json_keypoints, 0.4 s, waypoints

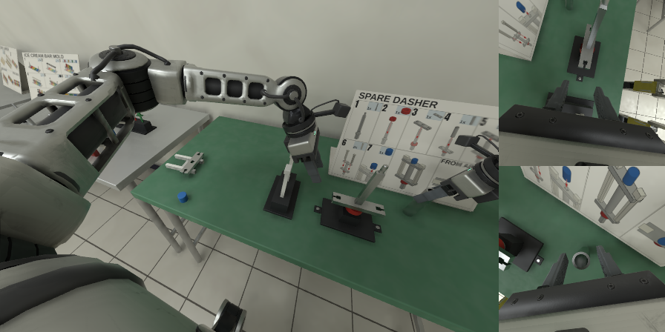R 569 -302 89, 23 25 -94, 73 -69 0, 54. L 466 -4 156, 2 -51 -86, -100 -3 0, 48. Base. Head 24 43. Camera 116 33 456, 67 29 -68, 40 -92 0
{"right": {"points": [540.6, -332.2, 201.3, 541.5, -276.4, 88.8, 595.6, -327.3, 88.5]}, "left": {"points": [463.5, 57.0, 259.3, 431.9, -4.8, 155.7, 499.7, -2.4, 155.9]}, "base": [0.0, 0.0, 0.000], "head": [0.413, 0.749]}

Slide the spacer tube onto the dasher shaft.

{"right": {"points": [540.4, -332.3, 203.2, 561.0, -295.1, 90.6, 575.6, -308.9, 90.5]}, "head": [0.410, 0.749]}
